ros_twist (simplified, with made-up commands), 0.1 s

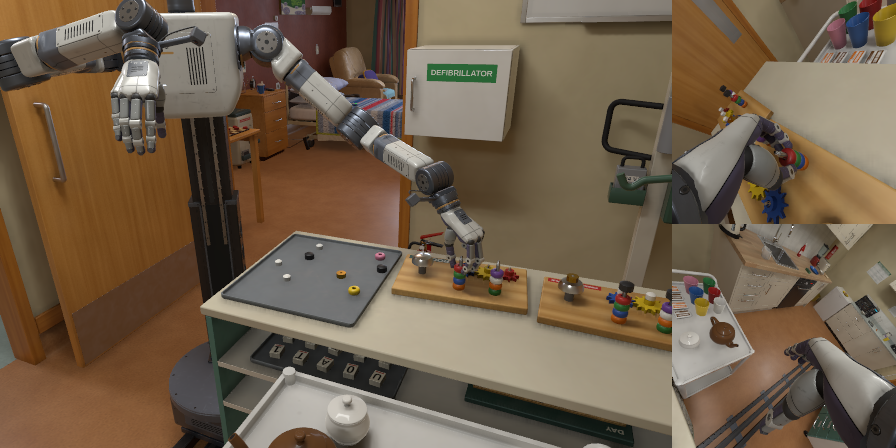R 624 20 447, 0 0 -100, 100 0 0, 96, tips 15 -12 123, 21 106 124, 4 106 125, -13 107 122, -28 104 102. L 524 658 85, 0 0 -100, -83 -56 0, 22, tips 15 -29 124, 24 -65 125, 6 -66 125, -10 -43 56, -22 -42 51. Base. Camera 1531 250 640, -92 10 -39, 11 99 -2

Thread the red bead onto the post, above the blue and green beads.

right_twist: {linear: {x: 0.000, y: 0.000, z: 0.000}, angular: {x: 0.00, y: 0.00, z: 0.00}}
right_gripper: {position: 0.096}
right_thumb: {thumb_x: 0.000, thumb_y: 0.000, thumb_z: 0.000}
right_index: {index_x: 0.000, index_y: 0.000, index_z: 0.000}
right_middle: {middle_x: 0.000, middle_y: 0.000, middle_z: 0.000}
right_ring: {ring_x: 0.000, ring_y: 0.000, ring_z: 0.000}
right_little: {little_x: 0.000, little_y: 0.000, little_z: 0.000}
left_twist: {linear: {x: 0.000, y: 0.000, z: 0.000}, angular: {x: 0.00, y: 0.00, z: 0.00}}
left_gripper: {position: 0.006}
left_thumb: {thumb_x: -0.003, thumb_y: 0.023, thumb_z: 0.006}
left_index: {index_x: 0.000, index_y: 0.000, index_z: 0.000}
left_middle: {middle_x: 0.000, middle_y: 0.000, middle_z: 0.000}
left_ring: {ring_x: 0.000, ring_y: 0.000, ring_z: 0.000}
left_little: {little_x: 0.000, little_y: 0.000, little_z: 0.000}
cmd_vel: {linear: {x: 0.000, y: 0.000}, angular: {z: 0.00}}
